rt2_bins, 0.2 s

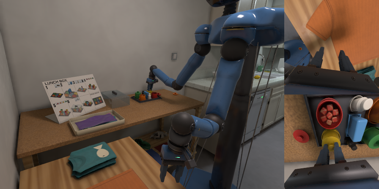R 430 -617 76, 13 -15 -98, 75 66 0, 19. L 403 530 48, 12 1 -99, 99 10 13, 47. Base. Camera 516 1019 516, -1 -96 -29, -100 0 2

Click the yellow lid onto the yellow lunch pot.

0 128 129 132 128 128 128 218 128 128 128 128 128 128 127 128 128 128
